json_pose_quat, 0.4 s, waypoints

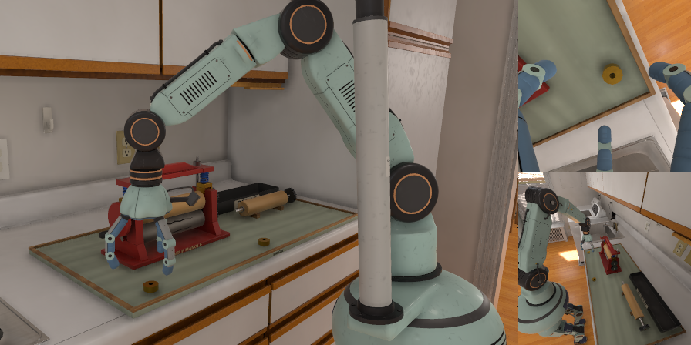R 307 385 76, -1 0 -100, -50 87 0, 108, tips 0 -65 147, 52 30 147, -52 30 147. Base. Camera -379 868 426, 63 -75 -21, -76 -65 4
{"arm": {"position": [0.307, 0.385, 0.076], "rotation": [0.003, 0.257, -0.966, -0.001], "gripper": 0.108, "thumb": [0.000, -0.065, 0.147], "index": [0.052, 0.030, 0.147], "middle": [-0.052, 0.030, 0.147]}, "base": [0.000, 0.000, 0.000]}

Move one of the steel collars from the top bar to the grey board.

{"arm": {"position": [0.322, 0.382, 0.106], "rotation": [0.003, 0.183, -0.983, -0.002], "gripper": 0.077, "thumb": [0.000, -0.052, 0.147], "index": [0.036, 0.021, 0.143], "middle": [-0.036, 0.021, 0.143]}}
